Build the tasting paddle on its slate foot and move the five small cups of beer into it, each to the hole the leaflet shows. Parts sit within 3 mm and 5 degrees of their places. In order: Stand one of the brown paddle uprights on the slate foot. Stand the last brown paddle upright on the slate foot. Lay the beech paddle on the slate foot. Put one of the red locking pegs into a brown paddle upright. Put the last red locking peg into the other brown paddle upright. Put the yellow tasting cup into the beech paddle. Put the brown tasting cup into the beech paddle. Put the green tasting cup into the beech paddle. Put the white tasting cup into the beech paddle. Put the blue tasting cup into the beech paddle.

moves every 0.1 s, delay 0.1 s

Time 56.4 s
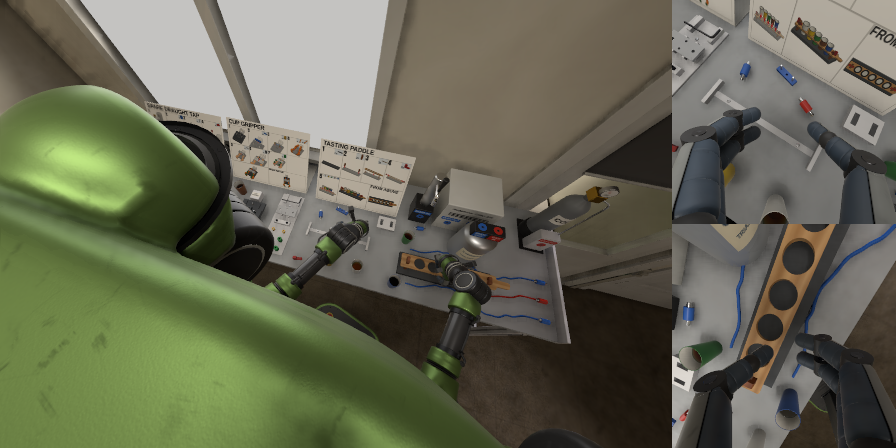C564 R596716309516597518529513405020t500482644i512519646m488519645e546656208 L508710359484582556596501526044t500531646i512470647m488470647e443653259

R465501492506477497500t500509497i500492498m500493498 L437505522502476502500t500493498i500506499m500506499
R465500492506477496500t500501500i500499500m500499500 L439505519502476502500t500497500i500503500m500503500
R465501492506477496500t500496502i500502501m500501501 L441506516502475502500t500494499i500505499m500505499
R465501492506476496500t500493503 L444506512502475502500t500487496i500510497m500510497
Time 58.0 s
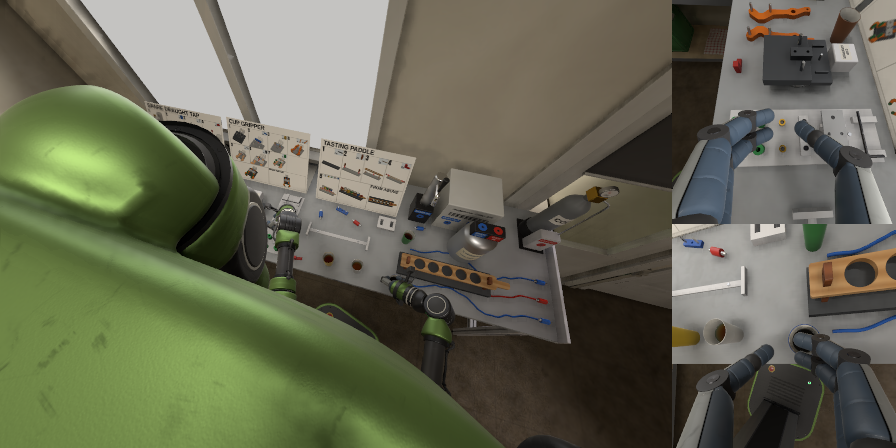C564 R550717301495586550598515485022t500480646i512519647m488518646e542652191 L425717365439577521534501594022t500520645i512481646m488481646e464653254

R466501493506477496500 L431500479500494502500
R466501493506477496500 L431500479501495502500
R466501494506477496500 L432501479501495502500
R466501494505477496500 L435507480500495502500
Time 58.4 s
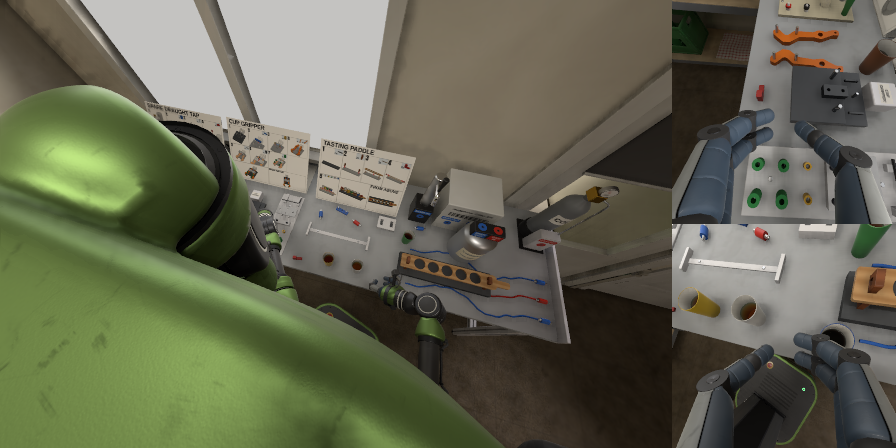C564 R539717299485583553599511511022t500480646i512519647m488518646e545652190 L403718358437576517527502596022t500520645i512481646m488481646e472653258

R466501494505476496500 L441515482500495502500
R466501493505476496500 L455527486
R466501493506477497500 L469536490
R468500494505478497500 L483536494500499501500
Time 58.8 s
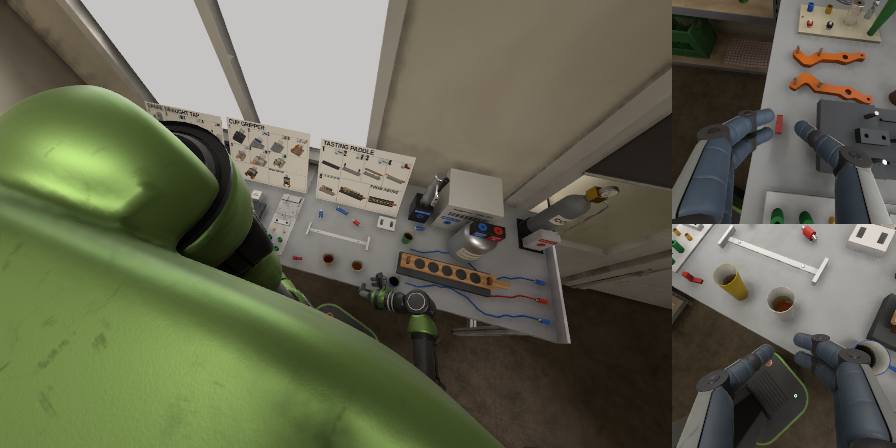C564 R527718297475581553593504538022t500480646i512519647m488518646e548653191 L385723353435575514523502597022t500520645i512481646m488481646e471655267

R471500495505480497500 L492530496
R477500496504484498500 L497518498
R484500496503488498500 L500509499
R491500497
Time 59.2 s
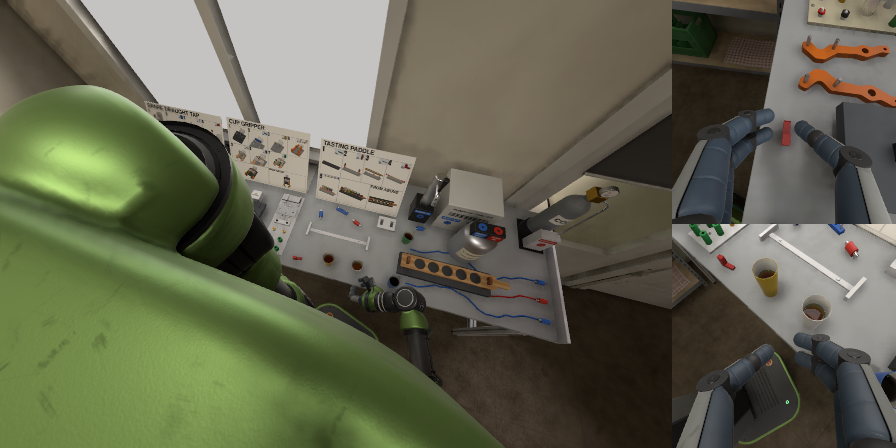C564 R518718296466579551583499556022t500480646i512519647m488518646e551654193 L382733351435574513522502598022t500520645i512481646m488481646e469656270

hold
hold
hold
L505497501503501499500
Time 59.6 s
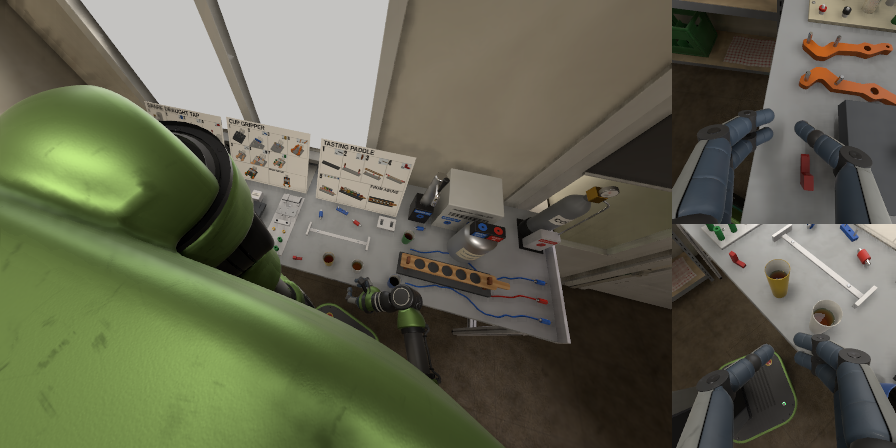C564 R516718295465579550580497560022t500480646i512519647m488518646e551654194 L382733352434574513522502598022t500520645i512481646m488481646e469656270

L512495502506503498500
L521492504510505497500
L527490505513506496500
L527490505514506496500
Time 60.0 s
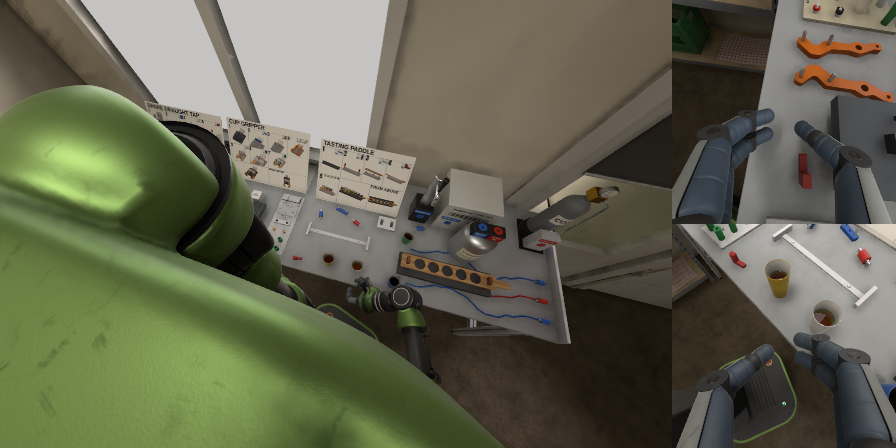C564 R516718295465579550580498560022t500480646i512519647m488518646e551654194 L387732353437575521525495597022t500520645i512481646m488481646e472655266

L522494504512506497500
L514502503508504498500
L507510501
L503511500
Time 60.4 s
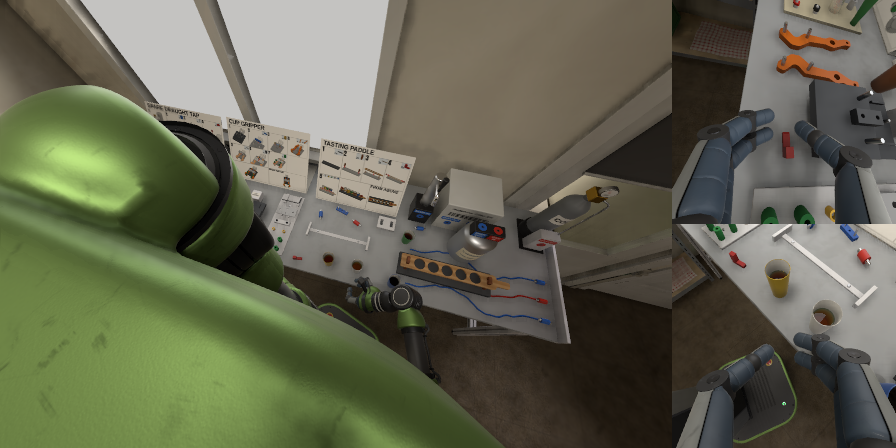C564 R516718295465579550580498560022t500480646i512519647m488518646e551654194 L393730355441574533530482594022t500520645i512481646m488481646e474654264

L501507500
hold
hold
hold
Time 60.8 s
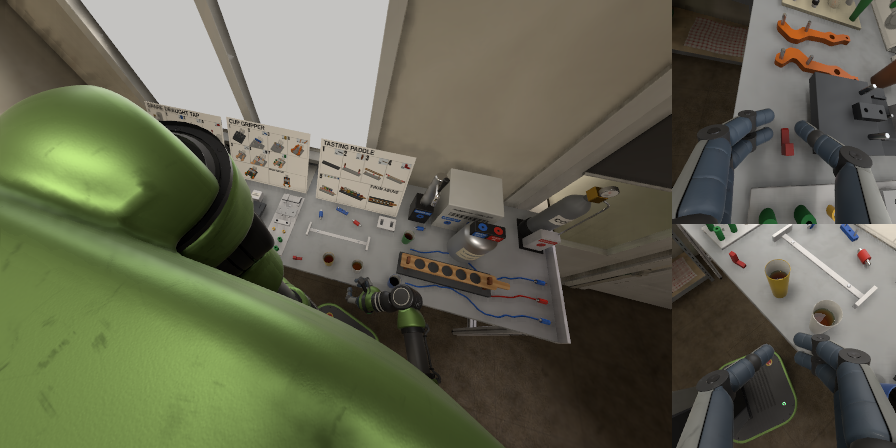C564 R516718295465579550580498560022t500480646i512519647m488518646e551654194 L394733355441573534531481593022t500520645i512481646m488481646e474654265

hold
hold
L506501500498502501500
L513502500495503502500
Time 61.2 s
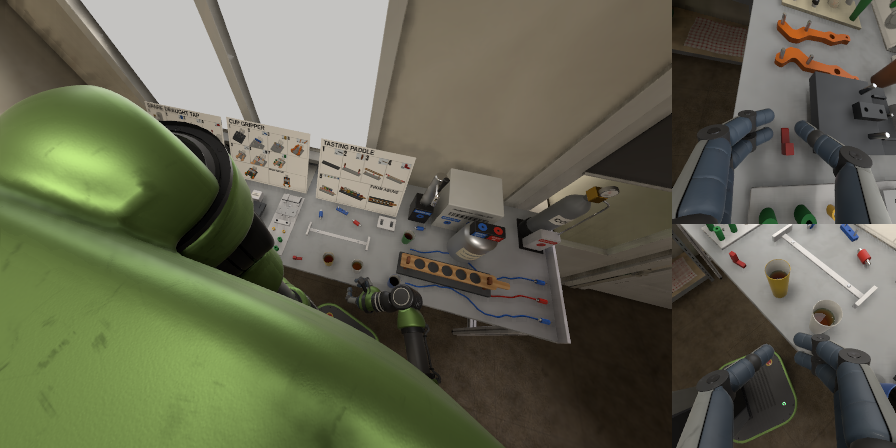C564 R516718295465579550580498560022t500480646i512519647m488518646e551654194 L394733355441573534531481593022t500520645i512481646m488481646e474654265

L523503500490506504500
L530504501487507505500
L528505502487507505500
L521507502490506505500
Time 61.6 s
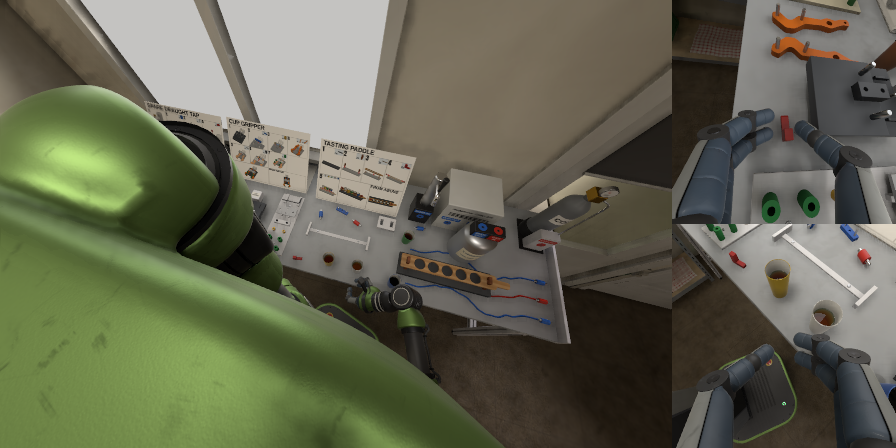C564 R516718295465579550580498560022t500480646i512519647m488518646e551654194 L401734355440575529537493593022t500520645i512481646m488481646e473654260

L507514503494504503500
L495520504
L487522504
L486520504499500500500
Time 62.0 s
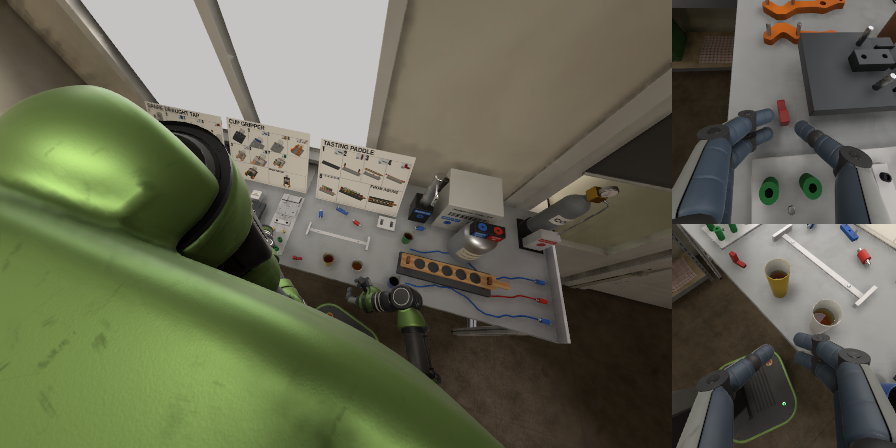C564 R516718295465579550580498560022t500480646i512519647m488518646e551654194 L404739356439574527541501591022t500520645i512481646m488481646e470654263

L490514502
hold
hold
Lt500496500i500504500m500503501
